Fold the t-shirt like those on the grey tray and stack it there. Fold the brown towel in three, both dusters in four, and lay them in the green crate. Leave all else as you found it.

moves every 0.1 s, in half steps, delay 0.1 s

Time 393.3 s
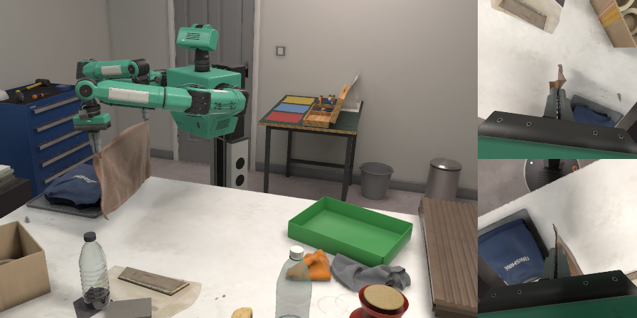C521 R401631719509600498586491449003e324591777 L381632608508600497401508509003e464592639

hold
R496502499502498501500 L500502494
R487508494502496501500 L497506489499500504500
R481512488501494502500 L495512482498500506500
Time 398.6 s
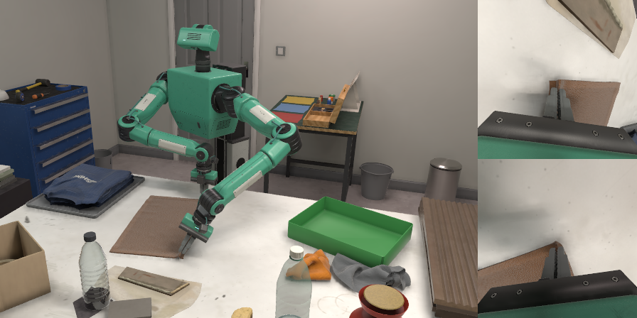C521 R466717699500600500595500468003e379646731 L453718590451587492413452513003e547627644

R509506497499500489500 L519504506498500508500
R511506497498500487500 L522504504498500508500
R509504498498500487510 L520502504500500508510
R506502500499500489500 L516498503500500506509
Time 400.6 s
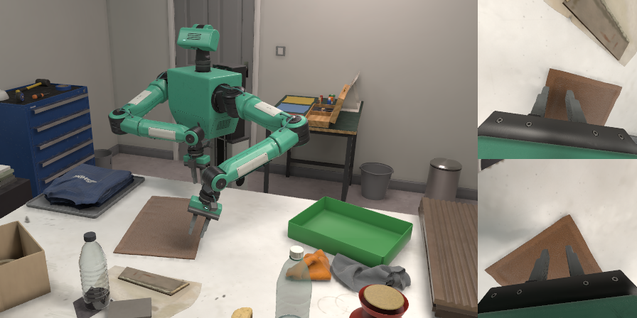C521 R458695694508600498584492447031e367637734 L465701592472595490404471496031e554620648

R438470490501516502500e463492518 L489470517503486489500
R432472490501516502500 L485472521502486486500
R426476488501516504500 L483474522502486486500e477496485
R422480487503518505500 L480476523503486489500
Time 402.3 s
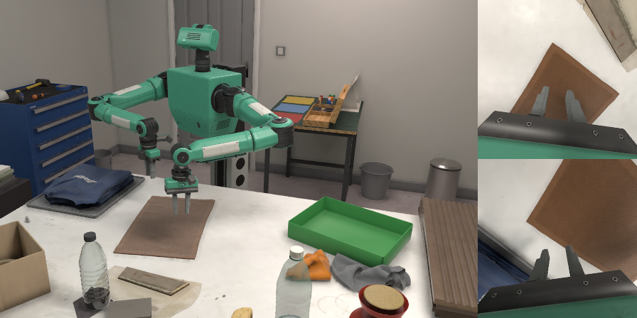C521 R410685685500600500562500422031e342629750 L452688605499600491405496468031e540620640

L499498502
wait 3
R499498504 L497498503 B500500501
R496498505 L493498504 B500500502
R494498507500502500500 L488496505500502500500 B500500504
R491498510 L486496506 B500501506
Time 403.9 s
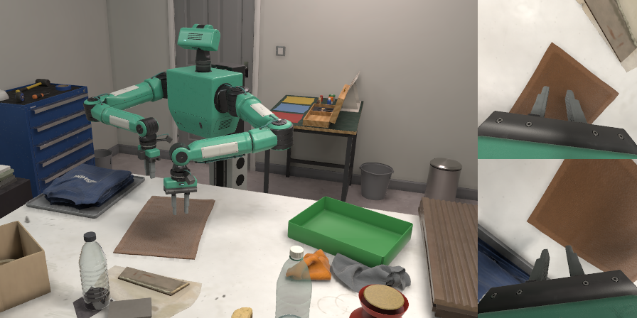C521 R409685685500600500562500422031e339628746 L451688605499600491405496468031e539621639

R476498524500508500500 L454498513500506500500 B501502518
R472500525500508500500 L450498512500508500500 B501502518
R470496524499508502500 L448496512499508502500 B501502519
R467498526500508500500 L446496513500508500500 B501503520
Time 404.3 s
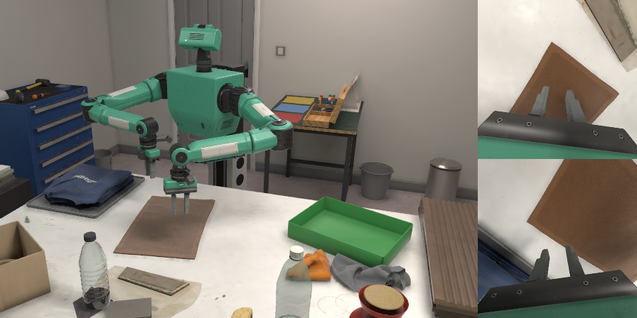C521 R409685685500600500562500421031e336629744 L451688605499600492405496468031e539622639

R469498526500508500500 L443498514500508500500 B501503521
R469498526500508500500 L441498516498510499500 B501502522
R467498528500508500500 L441498516498510499500 B501502523
R464498529500510500500 L439496515500510500500 B501503523
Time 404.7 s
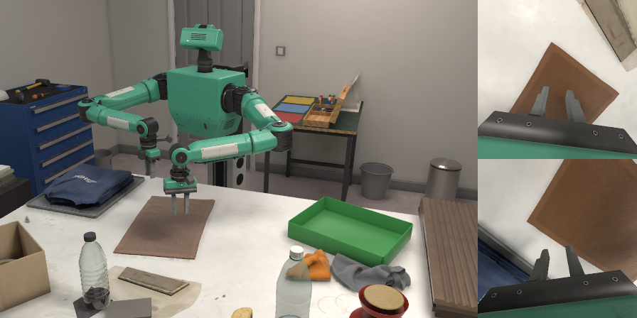C521 R409685685500600500562499422031e333629740 L451688605499600491405497468031e539623639

R464500529500510500500 L439496515500510500500 B502503523
R465500527500510500500 L437498515499510502500 B502503524
R463498526500510500500 L435498516499510502500 B501503524
R464498529500510500500 L437498516500508500500 B501503524
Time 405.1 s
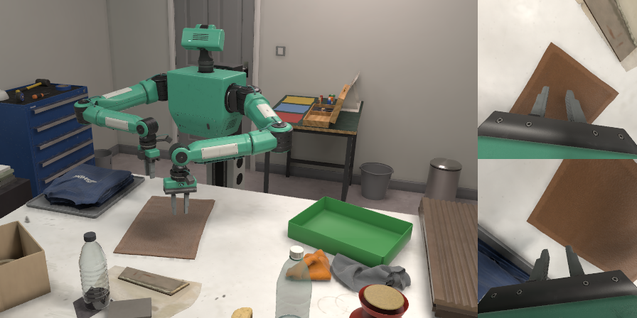C521 R409686685501600500562499421031e331629737 L451688605499600491405496469031e539624640

R464498531500510500500 L437496516500510500500e439496486 B501502524
R464498531500510500500 L437496516500510500500e441500488 B501502524
R464498531502508501500 L435498516500510500500e438506490 B501503524
R465498527501508502500 L437498515500510500500e442504491 B502503523
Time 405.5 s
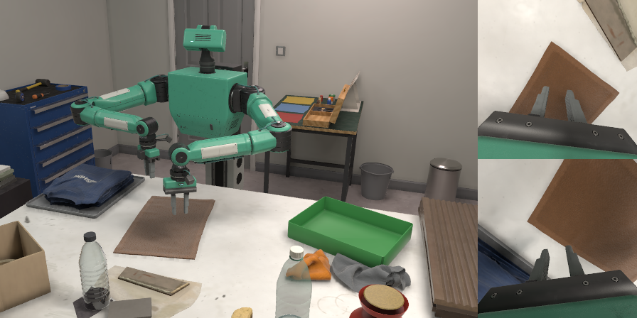C521 R409685685501600500562500422031e329628733 L450688605499600492405497469031e538624642

R467500526499510502500 L442500514500508500500e444504492 B502503523
R467498526500510500500 L442498514498508501500e446504492 B501503523
R467498528500508500500 L441496516498510501500e448502493 B501502522
R469498528500508500500 L443496514500510500500 B501502521
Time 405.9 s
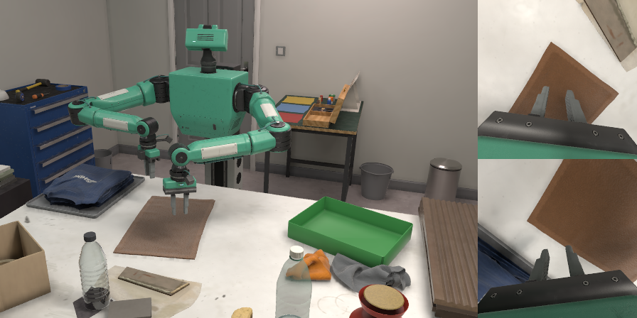C521 R409685685500600500562500421031e327628730 L450688605499600491405496469031e538625643

R469498526500508500500 L446496513500508500500 B501502521
R470500522500508500500 L448498512500508500500 B501502520
R473498521500508500500 L452498513500508500500 B501502519
R475498522500508500500 L453498511500506500500 B501503518
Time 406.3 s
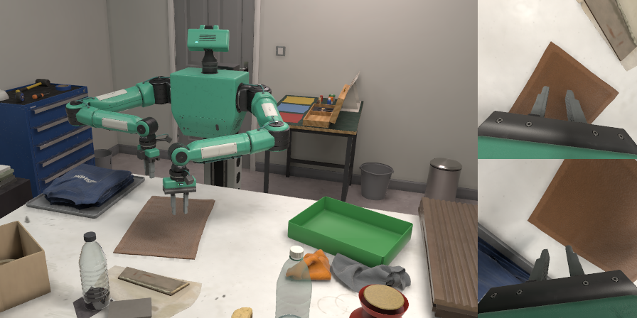C521 R409685685500600500562500421031e326628728 L450688605499600492405497469031e537625645

R477498522500508500500 L457498512499506502500 B501502517
R478498518500506500500 L462498509499506502500 B501502515
R480498517500504500500 L464498510500506500500 B501502514
R483500516500506500500 L466498509500506500500 B501501513
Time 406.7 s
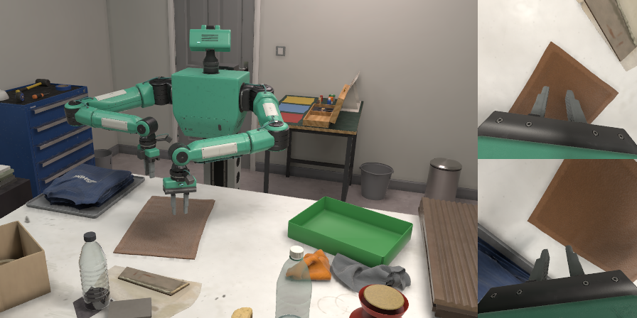C521 R409685685500600500562499422031e325627726 L450688605499600492405496468031e536625647

R485500514 L470498508500504500500 B501501512
R485498514500504500500 L472498508500504500500 B500501510
R488498511 L479498506498504499500 B500501509
R491498510500504500500 L484498506 B500501508
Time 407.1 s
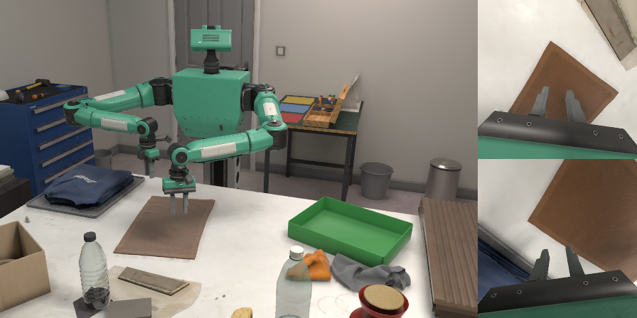C521 R409685685500600500562499422031e324627725 L450688605499600491405497469031e535625648

R493498508 L486498504499502502500 B501501506
R494498505 L491500503 B501500504
R497498503 L495498503500502500500
L497498503 B500500501
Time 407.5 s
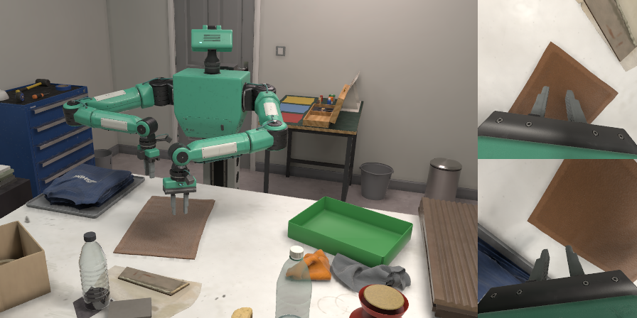C521 R409686685500600500562499422031e324627725 L450688605499600491405496469031e535625649

hold
hold
hold
hold
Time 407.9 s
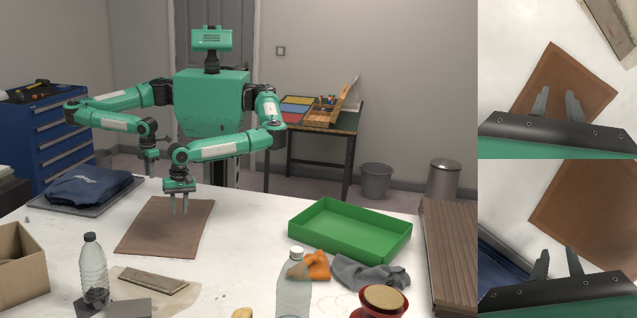C521 R409685685500600500562499422031e324627724 L450688605499600491405496469031e535625649

hold
R499498489500502500500 L504498499500496500500
R498498472500504500500 L507498498500492500500
R497500455500508500500 L511500493500490500500
R494500442500510500500 L512502489502486501500
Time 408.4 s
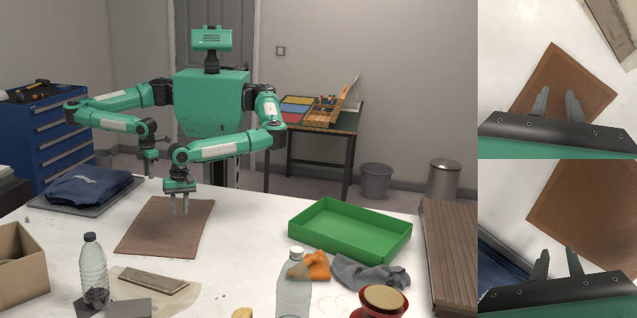C521 R408685681501600500560500420031e325627723 L451688604500600491406496465031e535625649

R493500431500512500500 L514502489501482502500
R493502420499514502500 L514504488501478502500
R490504414498516501500 L517506486502476501500
R490504409498518499500 L517506484502474501500
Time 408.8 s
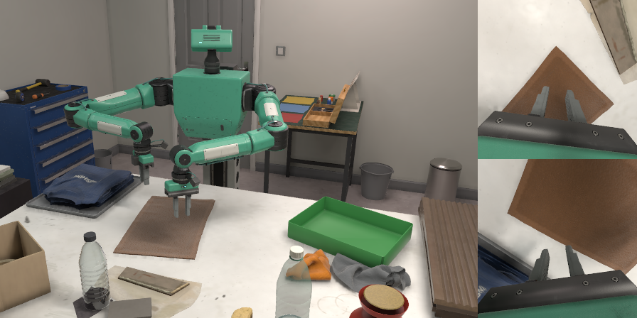C521 R406686664500600500552500415031e330628716 L453689601500600493413496451031e536626649

R490506409500518500500 L517508484502474501500
R490508409500518500500 L517510484502472501500
R491510412498518501500e537500459 L515512486502472501500
R490512416498518501500 L515512486501472502500
